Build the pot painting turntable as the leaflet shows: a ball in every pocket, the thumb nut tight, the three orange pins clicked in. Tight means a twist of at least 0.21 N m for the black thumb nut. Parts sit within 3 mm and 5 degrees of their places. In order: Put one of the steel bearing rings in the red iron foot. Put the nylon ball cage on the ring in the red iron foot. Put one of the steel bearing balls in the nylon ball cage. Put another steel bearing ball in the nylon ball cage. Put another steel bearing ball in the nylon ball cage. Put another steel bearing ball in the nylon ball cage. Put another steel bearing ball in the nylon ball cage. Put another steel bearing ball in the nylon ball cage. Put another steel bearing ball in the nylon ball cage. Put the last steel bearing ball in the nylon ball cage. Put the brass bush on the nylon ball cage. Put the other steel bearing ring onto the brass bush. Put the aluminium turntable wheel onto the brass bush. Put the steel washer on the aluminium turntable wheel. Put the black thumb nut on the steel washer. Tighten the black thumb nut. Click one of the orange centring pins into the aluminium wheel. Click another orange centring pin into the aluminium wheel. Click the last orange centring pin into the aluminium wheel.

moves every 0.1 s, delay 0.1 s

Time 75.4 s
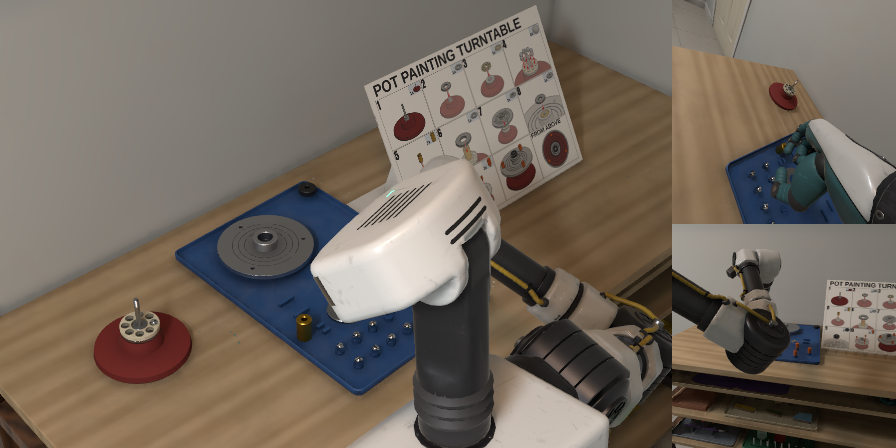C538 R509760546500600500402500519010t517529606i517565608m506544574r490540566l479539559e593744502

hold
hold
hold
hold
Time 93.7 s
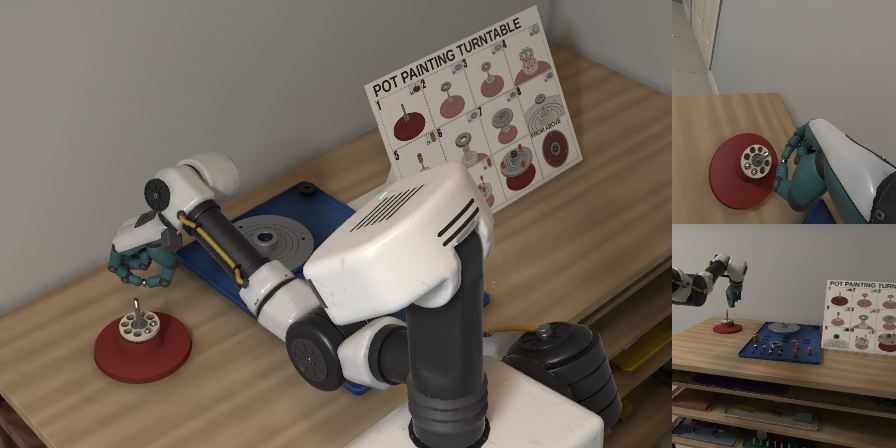C538 R430767560500600500402500521001t518534606i518557608m507544567r490542560l479540554e501732495

hold
R501509498
R501520497
R501530497
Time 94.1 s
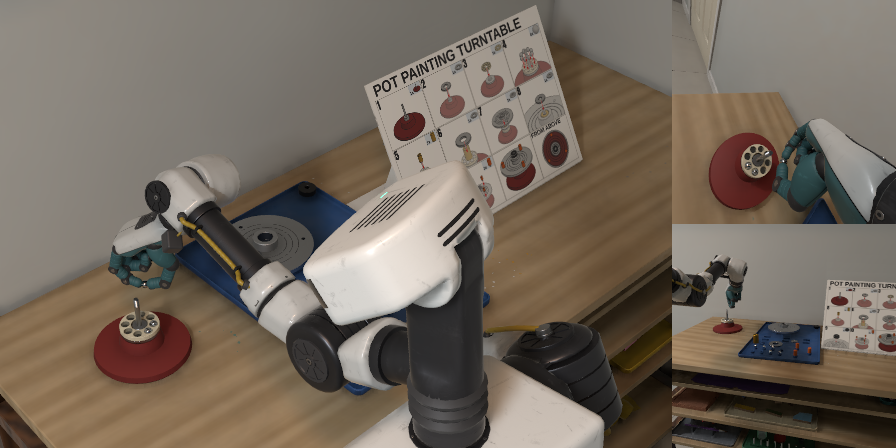C538 R431771560500600500402500521001t518534606i518557608m507544568r490542560l479540554e502733494

R501529498
R501525499
R501518498
R500509498
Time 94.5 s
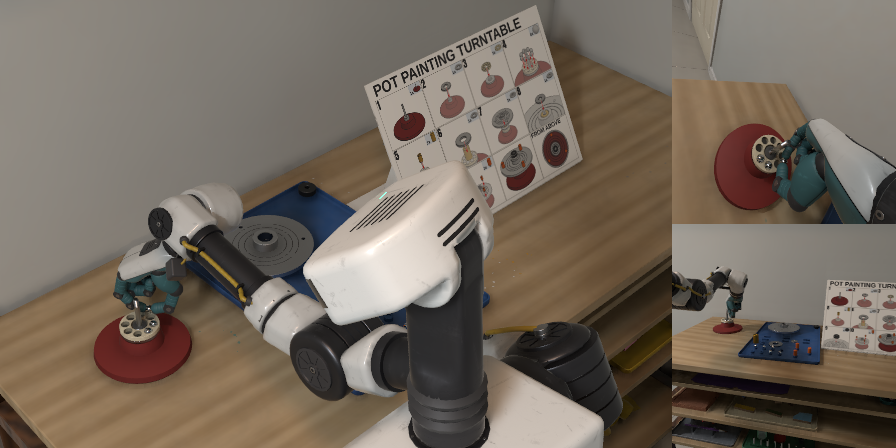C538 R431782560500600500402500521001t518534606i518557608m507544568r490542560l479540554e503735494

hold
hold
hold
hold
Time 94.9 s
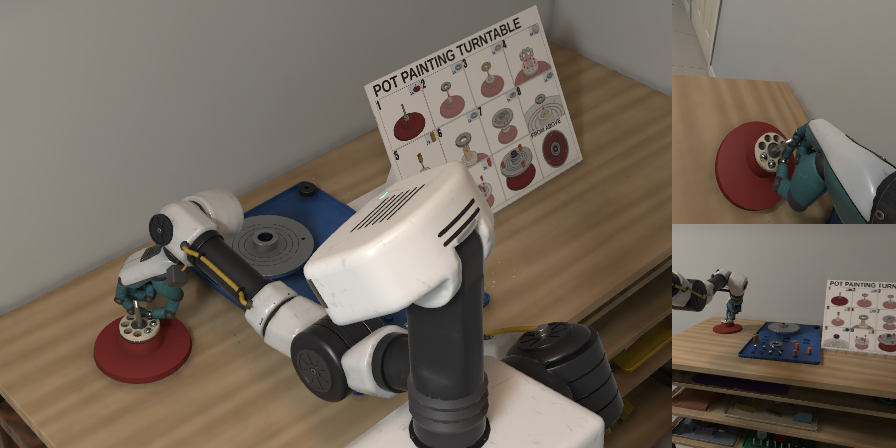C538 R431782560500600500402500521001t518534606i518556608m507544568r490542560l479540554e503735494

Ri500498499
Rt500501500i500499500
Rt500498500i500502500
Rt500496500i499504500
Rt500494501i499509500m500500501r500500501
Rt500494501i499509500m500499503r500499503l500499502
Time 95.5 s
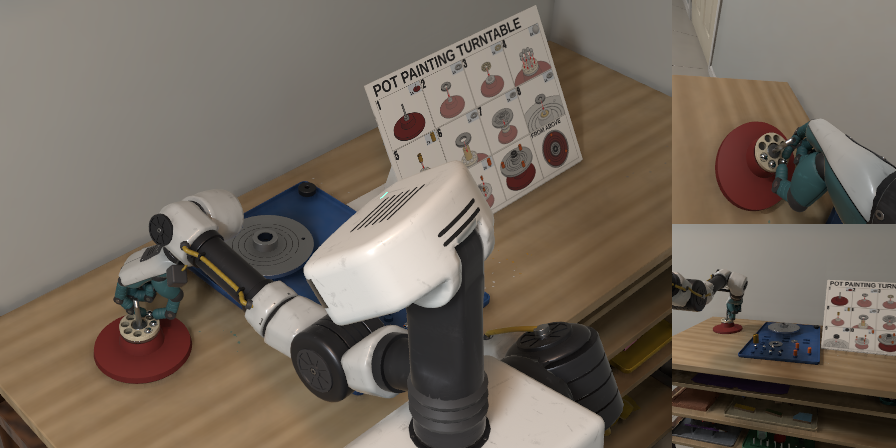C538 R431782560500600500402500521005t518531606i518559608m507544568r490542560l479540554e503735494

Rt499498500i499508500m500499504r500498503l500499504
Rt499501499m500500505r500498503l500499504
Rr500500502
Ri500500499r500500502l500500502
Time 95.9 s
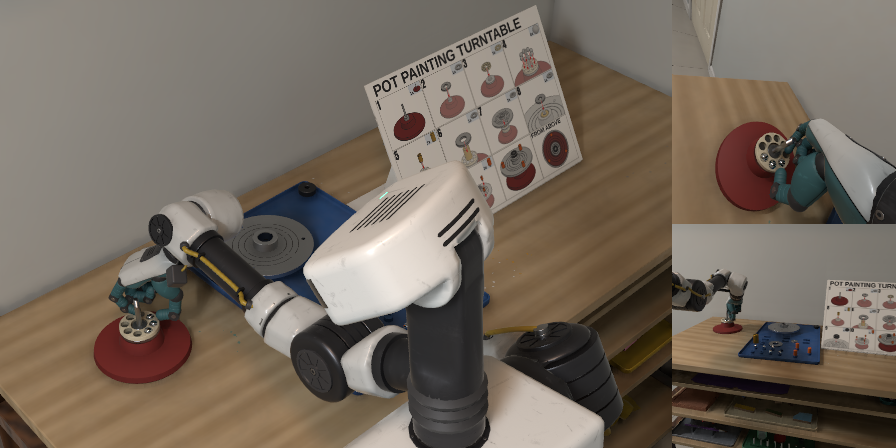C538 R431782560500600500402500521012t517528606i517567608m507543572r490540563l478539558e503735494

R502498498i500499500r500500502
R505498497i500498500r500500502
R509498495
R511498494i500498500l501500500
